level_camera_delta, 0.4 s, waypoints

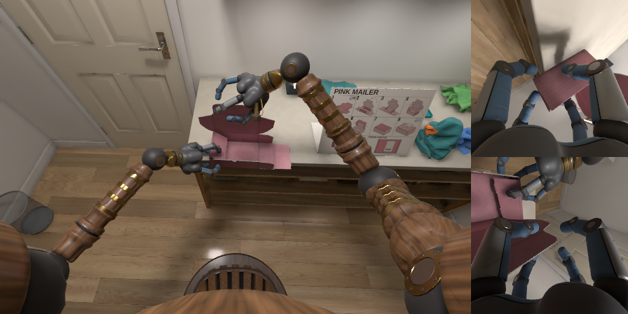R -38 577 574, -74 67 12, -45 -62 64, 65, tips 0 -43 179, 43 0 179, 0 42 179, -42 0 179. L -106 827 506, 62 67 41, -52 -5 85, 71, tips 0 45 179, 46 0 179, 0 -46 179, -49 -1 179. Base. Head 0 58. Camera 1678, 0 85 53, 100 0 0

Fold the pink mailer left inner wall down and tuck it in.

R500500500500500500499t500500500i500500500m500500500r499500500 L499506501498503495499t500500500i500500500m499500500r506501499 B500500500
